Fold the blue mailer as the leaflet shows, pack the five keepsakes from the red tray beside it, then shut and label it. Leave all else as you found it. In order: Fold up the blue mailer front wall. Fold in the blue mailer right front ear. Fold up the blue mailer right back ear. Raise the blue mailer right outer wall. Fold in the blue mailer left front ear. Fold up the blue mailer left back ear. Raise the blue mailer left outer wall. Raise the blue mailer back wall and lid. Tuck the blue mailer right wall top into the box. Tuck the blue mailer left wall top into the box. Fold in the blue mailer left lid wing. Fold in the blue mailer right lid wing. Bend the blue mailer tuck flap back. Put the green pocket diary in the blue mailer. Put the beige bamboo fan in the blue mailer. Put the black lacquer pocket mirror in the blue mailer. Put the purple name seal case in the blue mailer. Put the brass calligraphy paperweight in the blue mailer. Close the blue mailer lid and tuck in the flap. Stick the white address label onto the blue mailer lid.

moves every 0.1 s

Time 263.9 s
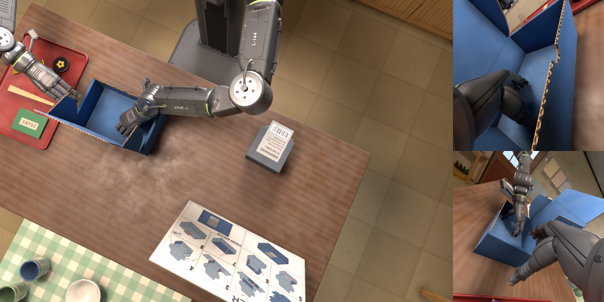C583 R376733325524595480574469440080t513490603i518589604m503590606r490590602l474590584e352698417 L422760304498600498593503536081t513510603i518412604m503409605r490410602l476413586e514688305

R498483531506511506500
R511480521506516505500 Lm501507503
R518478511505519503500 Lt503493501
R521477504503520502500 Lt503494501
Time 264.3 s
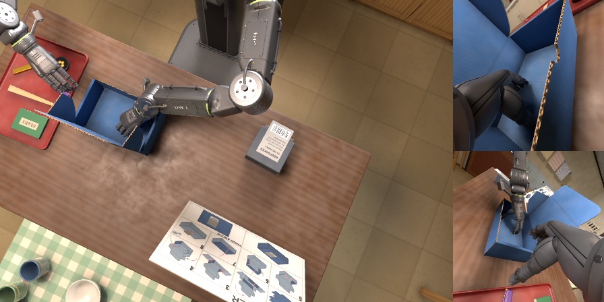C583 R379726332515597483563477426080t513490603i518589604m503590606r490590602l476588585e350692428 L422760304498600498593503536081t513510603i518412604m503409605r490410602l476413586e514688305

R521478502502519501500 Lt503495501m501508503
R515485501501514501500 Lt503497500
R508492500 Lm500509503
hold
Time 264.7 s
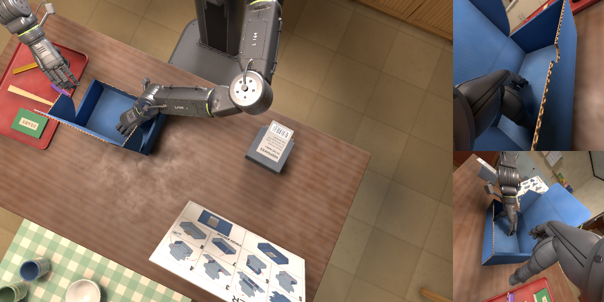C583 R383721333510598482551479417080t513490603i518589604m503590606r490590602l476588585e350689431 L422760304498600498593503536081t513510603i518412604m503409605r490410602l476413586e514688305

Lt504497500m500510503
hold
Lt503497500
hold
Lm500510503
hold
Lm500511503
hold
hold
hold
Lt503496501
Lm501512503
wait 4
Lm500512503
hold
Lm500513503
hold
Lt502496501
hold
hold
Lm501513503
hold
hold
Lm501514503
hold
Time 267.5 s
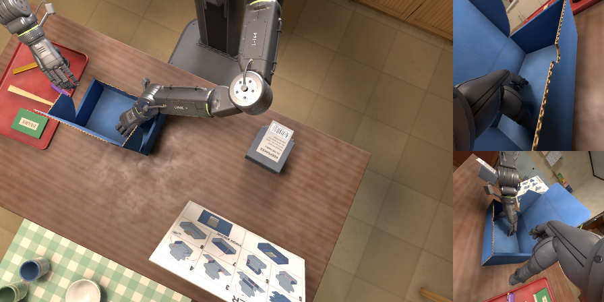C583 R383721333511598482551479417080t513490603i518589604m503590606r490590602l476588585e350689431 L422760304497600498593503536081t514511602i518412604m503410605r490410602l476413586e514689305

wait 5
Rl500499501 Lm500514503
Rr500500501
Rm501500500r499488502l500496502
Ri501500501r500462494l502475506
Ri502500501m502500500r502446470l505452493 Lm501515503
Rr502459455l506451469
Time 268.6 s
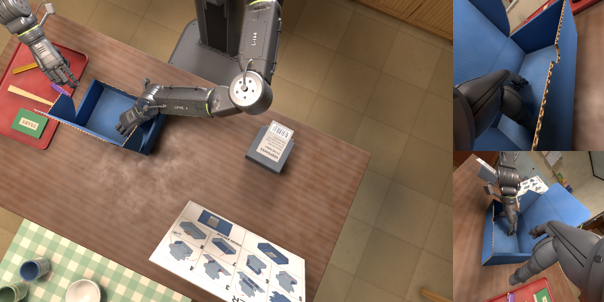C583 R383721333511598482551479417080t513490603i519590604m504590606r489563601l477572591e350689431 L422760304497600498593503536081t513511602i518412604m503410605r490410602l476413586e514689305

Rr502482461l504471461
Rl501493473
Rl500500491 Lt501495501
hold
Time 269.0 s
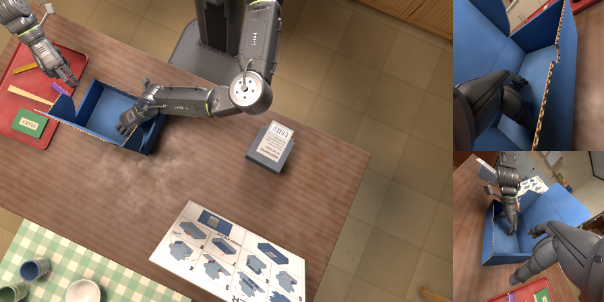C583 R383721333511598482551479417080t513490603i520589604m505590606r492533556l482532553e350689431 L422760304497600498593503536081t513511602i518412604m503410605r490410602l476413586e514689305

Rr500500499l501500498
Lt501496501
hold
Rl500500499 Lt501495501
Rl500500499
Lm500515504
hold
R501496497500502498500t500509501i500492501m500496500l500500499
R505485492500509495500t500514501i500486501m500490500 Lm501516503
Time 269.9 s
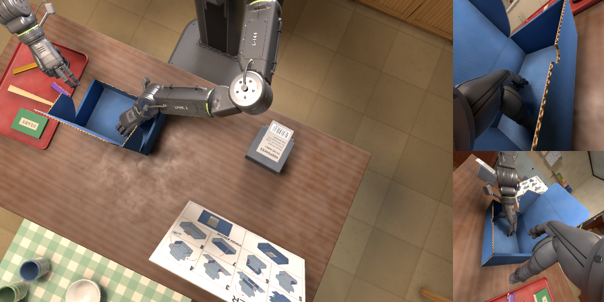C583 R383721332511598482551479416080t513492604i520587605m505589606r492533555l482532551e350689430 L422760304497600498593503536081t513510602i518412604m503410606r490410602l476413586e514689305

R508475488500515493500t499515501i500485501m500489500
R511468485499520491500t499512500i500488500m500489500
R512466484499521491500t500513500i500488500m500488500
R512466484499521490500t500514500i500488500m500488500
